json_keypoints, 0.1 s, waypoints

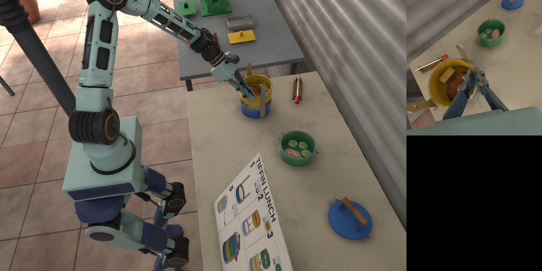R 526 240 130, 56 -33 -76, -51 -86 1, 6. Base. Camera 354 -597 945, -3 64 -77, 99 -10 -12
{"arm": {"points": [458.4, 280.6, 220.7, 532.3, 251.8, 129.7, 519.0, 229.1, 129.9]}, "base": [0.0, 0.0, 0.000]}

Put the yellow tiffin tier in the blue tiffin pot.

{"arm": {"points": [456.5, 280.3, 197.0, 529.0, 249.5, 105.9, 518.9, 232.2, 105.9]}, "base": [0.0, -0.1, 0.000]}
